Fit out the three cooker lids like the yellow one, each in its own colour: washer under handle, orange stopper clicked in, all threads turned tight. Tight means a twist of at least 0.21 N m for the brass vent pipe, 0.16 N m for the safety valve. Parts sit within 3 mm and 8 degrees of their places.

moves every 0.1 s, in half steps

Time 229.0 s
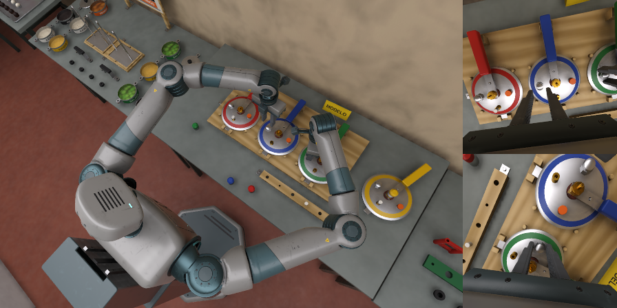C567 R548766350499600500532500595034e554714267 L506751384500600500575500434034e421684397

R501426490e507436498
R505408473e511416484
R511418441498500499495e516426451 Le503498497
R521444408
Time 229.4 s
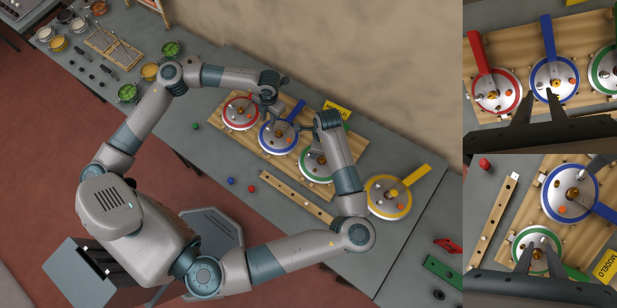C567 R549754347500600500532500595032e556702263 L506751384500600500575500434034e421684397

R529474374
R535492348 L497498497
R539498331
R540498324
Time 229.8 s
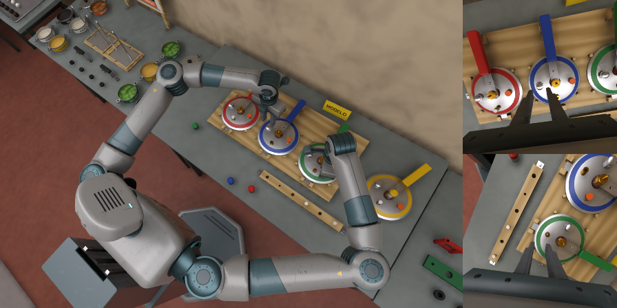C567 R556751321500600500532500595029e560700242 L506751384500600500575500434034e421683397

R542496322
R542496322
R538496333
R534498350
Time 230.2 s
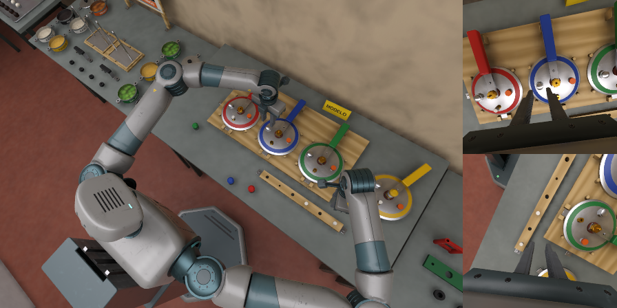C567 R563751293500600500532500595029e557701213 L506751384500600500575500434034e421683397

R525504379
R517514412
R507530446
R492552475
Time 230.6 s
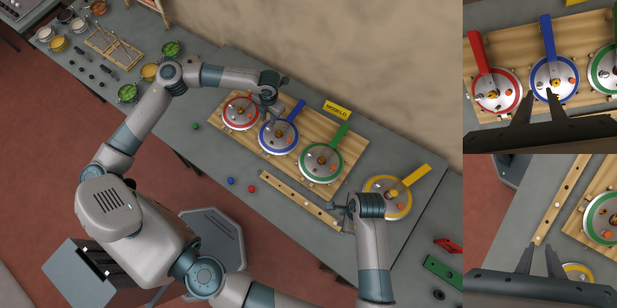C567 R566754279500600500532500595029e553701197 L506751384500600500575500434034e421683397

R485558493500500500500
R483546501
R487526502
hold
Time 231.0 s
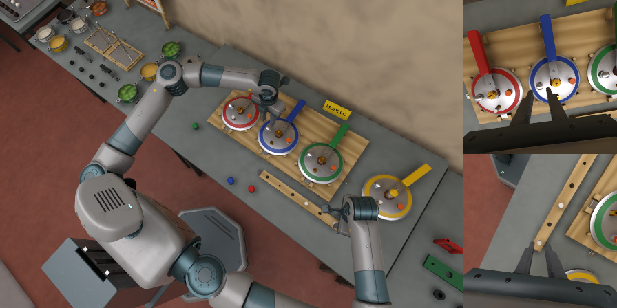C567 R564762279500600500532500595029e552703196 L506751384500600500575500434034e421683397

hold
R497500500
hold
hold
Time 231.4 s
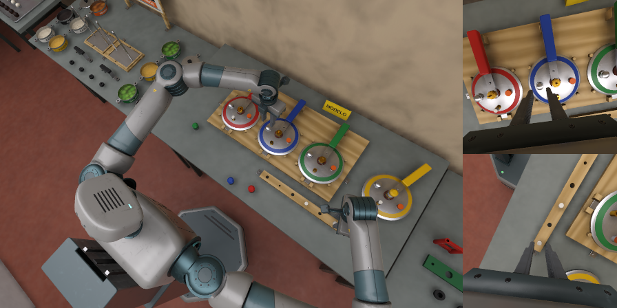C567 R564762279500600500532500595029e552703195 L506751384500600500575500434034e421683397

hold
hold
hold
R499498502
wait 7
L492498482500500500510
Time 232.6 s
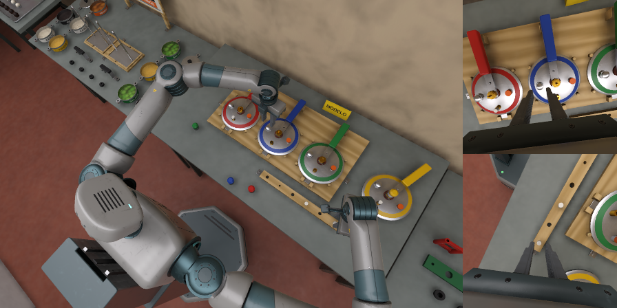C567 R564762279500600500532500595029e552703196 L506751384500600500575500434034e421683397

L484498460
L472498426
L459498394
L450496365
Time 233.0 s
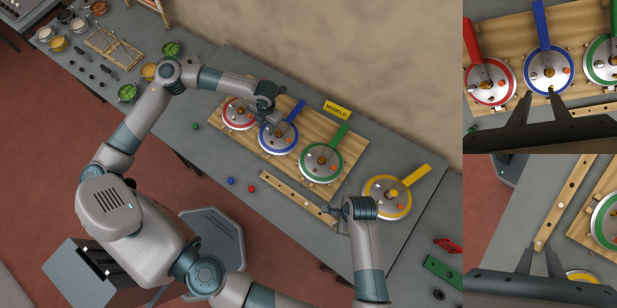C567 R564762280500600500532500595029e552703196 L503751375500600500575500434044e420682397

L442496343
L439496332498500499500
L437498328e528478474
L436498326
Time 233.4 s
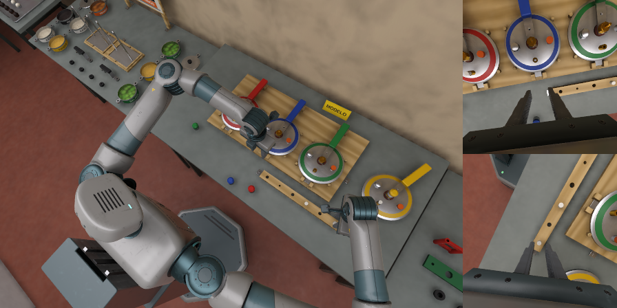C567 R564762279500600500532500595029e552703196 L493751346501600500575499434044e422679396

L436498329
L442498343
L450500365
L461510398
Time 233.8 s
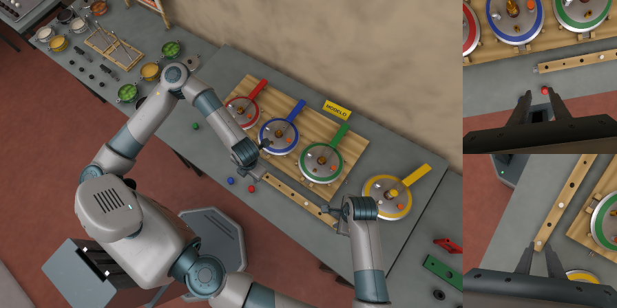C567 R564762279500600500532500595029e552703196 L485751322501600500575499434044e430675388

L472526428
L489552467
L504574495500500500500
L509568508
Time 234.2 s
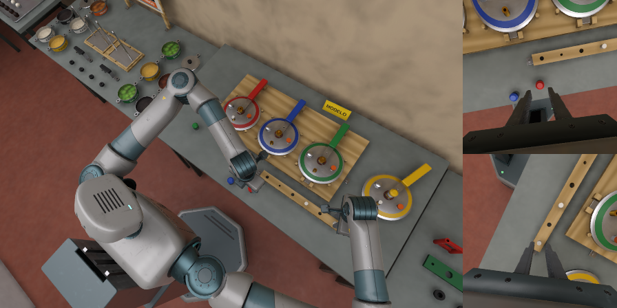C567 R564762280500600500532500595029e552703196 L483760316501600500575499434044e434679385

L507550511
L503524505
L500510503
hold
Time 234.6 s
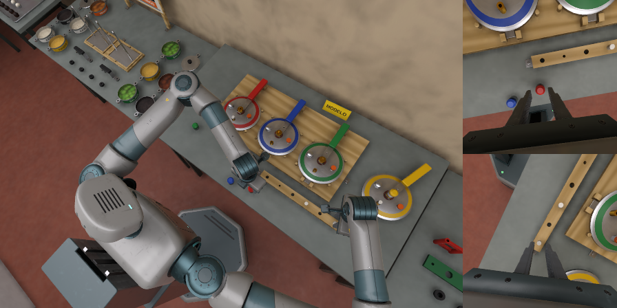C567 R564762279500600500532500595029e552703196 L484764317501600500575499434044e435683385

hold
hold
R497520497e500498497 L498520499
R498542496500502500500 L498542496
R498554496 L498554496
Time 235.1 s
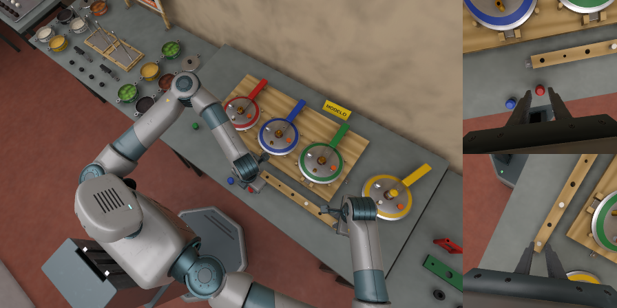C567 R564764279500600500532500595029e552703195 L484766317501600500575499434044e435685385

R497550497 L498550499
R497534497 L497534500
R496518499 L497520500
hold
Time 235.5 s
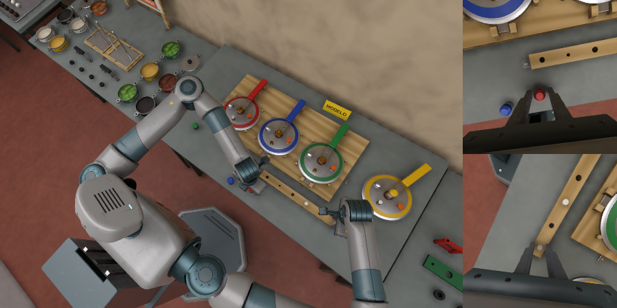C567 R564772279500600500533500595029e552704195 L485774317501600500575499434044e436690385

hold
hold
R500498500500500500471 L497498500500500500460
L497498500500500500460e500496500
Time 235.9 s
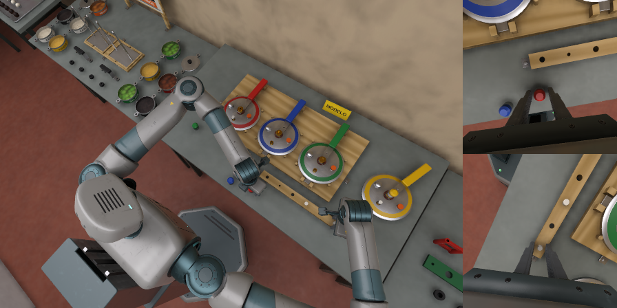C567 R564772279500600500533500594017e552704195 L484774317501600500575499434042e436690385

L497498500500500500460e501498498
L498498499498500499490e500498500
L498498499500500500490
L497498500500500500490
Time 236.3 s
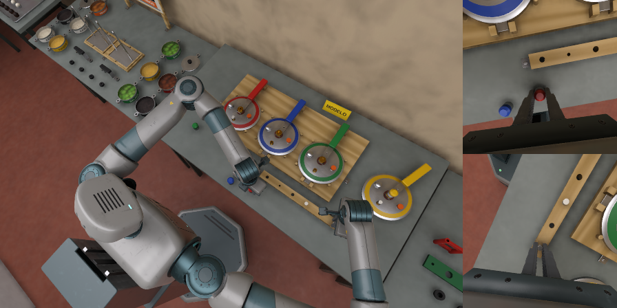C567 R564772279499600500533500594012e552704195 L485774317501600500575499434027e436689385

L497498500
hold
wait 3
R496466499 L497468500
R496434502 L496434502
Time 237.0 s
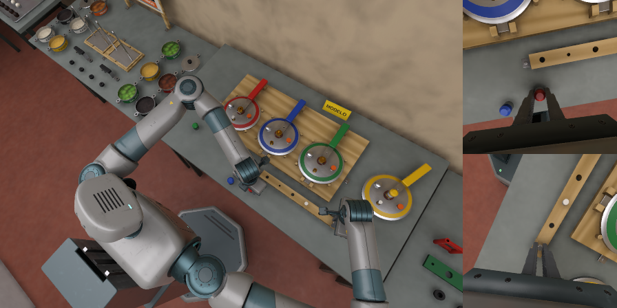C567 R564770279500600500533500595012e552704195 L485773317501600500575499434027e436689385

R488400514 L497400516
R477386530500498500500 L493386536
R459390557 L490388570
R445404582498496499500 L488400600
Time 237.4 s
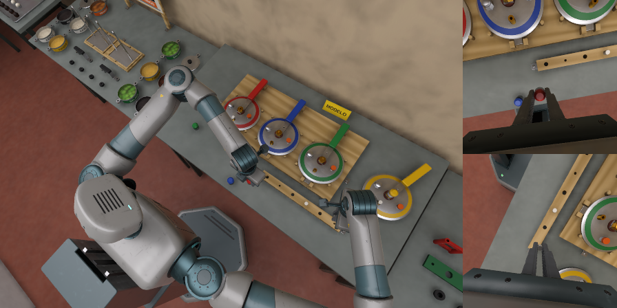C567 R561755283500600501532500595012e553701199 L484758321501600500575499434027e431679388

R430436606 L486432630
R420466621498496499500e531490632 L483462649e439492543
R415486630500496500500e525492640 L481486660e402506569
R412494633502496501500 L480494665
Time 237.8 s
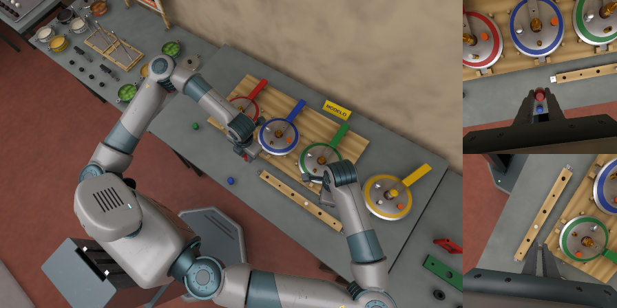C567 R549748304500600499530501595012e558699219 L482749347500600500575500434027e417676398

R411498632502496501500 L480498665
R410496633502496501500 L480498665
R410498633500494500500 L480498665
R411498635 L482498666
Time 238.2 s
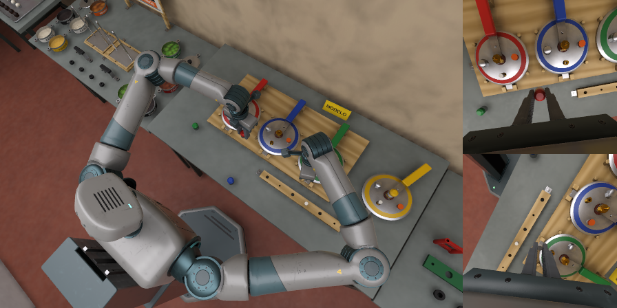C567 R536748323500600499528501596012e559699244 L480749370501600499575499434027e402679407

R411498635500496500500e476476648 L482498666501500498500
R412498633503496500500e467464643 L481498663
R412496633503496500500 L482498648
R412498630503496500500 L484498626
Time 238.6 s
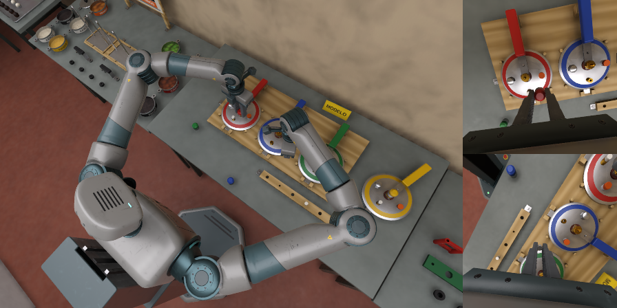C567 R521748347500600499525501597012e555694268 L477749399501600499575498434027e392682412

R420498618503496500500 L489502596
R431500602501496498500 L492506567
R448506576 L494510537
R463516553 L497512516
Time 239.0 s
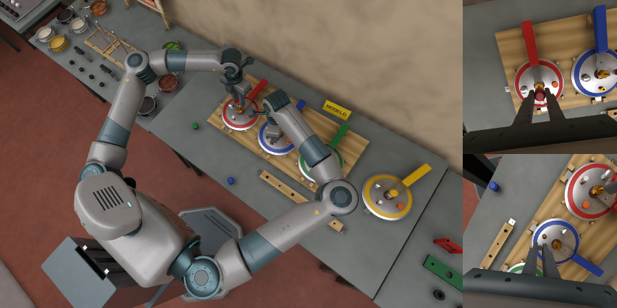C567 R510748363500600499524501597012e547693287 L476751410501600499575499434027e389684413

R478530529 L497512503
R490540512 L500510497
R497540503 L500506497
R498532499
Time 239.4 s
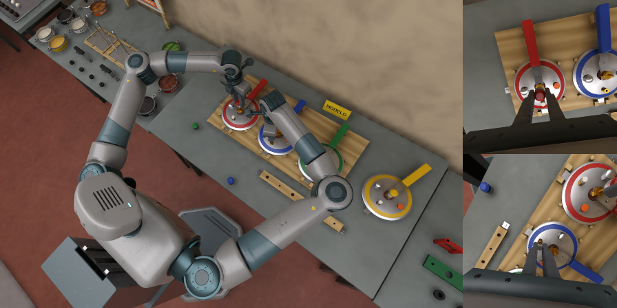C567 R509754366500600499523501597012e545696290 L476753410501600500575499434027e389685413

R500520497 L500500497
R500510497
hold
R498502499
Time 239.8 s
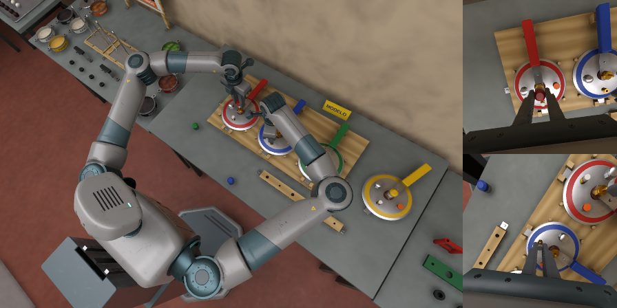C567 R509756366500600500523500597012e545698290 L476753410501600500575499434027e389685413

hold
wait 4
R500498497 L500498497
R501498496 L501496496
hold
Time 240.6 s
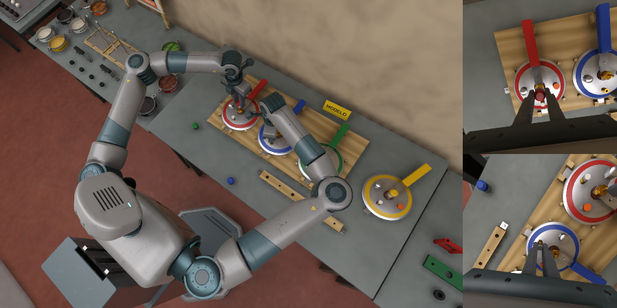C567 R509757366500600500523500597012e545698290 L476753410501600500575499434027e389685413

hold
hold
L498498499
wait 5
R497506500 L497504497
R499512502 L496510499
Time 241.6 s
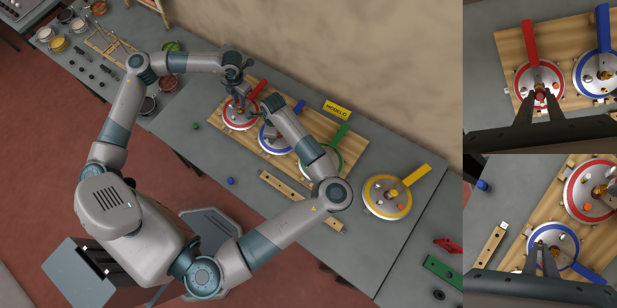C567 R509757366500600500523500597012e545698290 L476753410501600500575499434027e390685413

R499516502 L496516499
R499516502 L497516500
R498518499 L498518499
R498520499 L498520499e506510500
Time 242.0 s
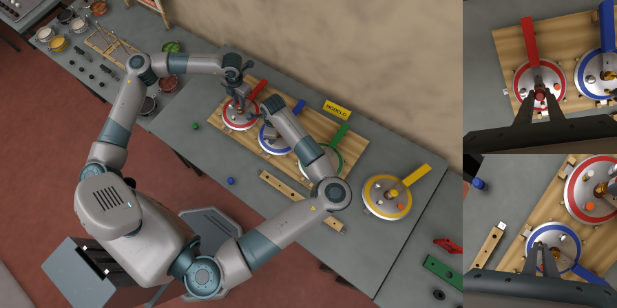C567 R509760366500600499523501597012e545700290 L476756410501600500575499434027e389687413

R498520499 L498524499e506512500
R498520499 L498522499e506512500
L500516497e506512500
Le507504498
